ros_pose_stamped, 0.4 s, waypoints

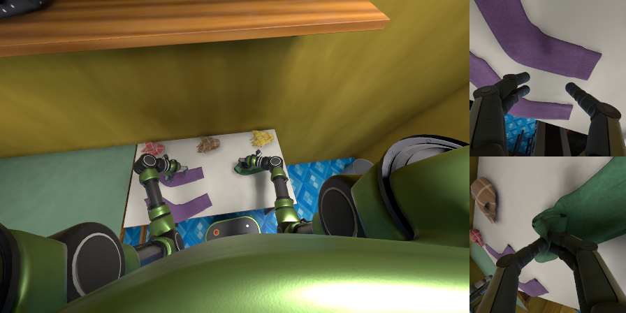R 471 -131 63, 30 44 -84, -48 -69 -54, 0, tips 0 -9 145, 12 8 146, -12 6 147. L 451 240 112, 0 0 -100, 27 -96 0, 56, tips 0 37 145, 12 -36 146, -12 -36 146. Base. Head -11 63. Camera 94 -12 945, 45 -9 -89, -19 -98 0
right_pose: {position: {x: 0.4711, y: -0.1311, z: 0.0630}, orientation: {x: -0.916, y: 0.288, z: -0.081, w: 0.267}}
right_gripper: {position: 0.0000}
right_thumb: {thumb_x: 0.0000, thumb_y: -0.0090, thumb_z: 0.1453}
right_index: {index_x: 0.0115, index_y: 0.0077, index_z: 0.1461}
right_middle: {middle_x: -0.0115, middle_y: 0.0064, middle_z: 0.1470}
left_pose: {position: {x: 0.4514, y: 0.2397, z: 0.1121}, orientation: {x: 0.991, y: 0.136, z: -0.002, w: 0.002}}
left_gripper: {position: 0.0561}
left_thumb: {thumb_x: 0.0000, thumb_y: 0.0373, thumb_z: 0.1452}
left_index: {index_x: 0.0115, index_y: -0.0358, index_z: 0.1464}
left_middle: {middle_x: -0.0115, middle_y: -0.0360, middle_z: 0.1465}
base: {forward: 0.0000, left: 0.0000, turn_left: 0.000}
head: {pan: -0.192, tilt: 1.098}

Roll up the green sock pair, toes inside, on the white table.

right_pose: {position: {x: 0.4566, y: -0.1580, z: 0.0659}, orientation: {x: -0.917, y: 0.179, z: -0.065, w: 0.349}}
right_gripper: {position: 0.0002}
right_thumb: {thumb_x: 0.0000, thumb_y: 0.0153, thumb_z: 0.1314}
right_index: {index_x: 0.0115, index_y: -0.0104, index_z: 0.1369}
right_middle: {middle_x: -0.0115, middle_y: -0.0136, middle_z: 0.1364}
left_pose: {position: {x: 0.4515, y: 0.2396, z: 0.1120}, orientation: {x: 0.990, y: 0.141, z: -0.002, w: -0.001}}
left_gripper: {position: 0.0565}
left_thumb: {thumb_x: 0.0000, thumb_y: 0.0379, thumb_z: 0.1453}
left_index: {index_x: 0.0115, index_y: -0.0363, index_z: 0.1464}
left_middle: {middle_x: -0.0115, middle_y: -0.0362, middle_z: 0.1466}
base: {forward: 0.0001, left: 0.0002, turn_left: 0.000}
head: {pan: -0.193, tilt: 1.098}
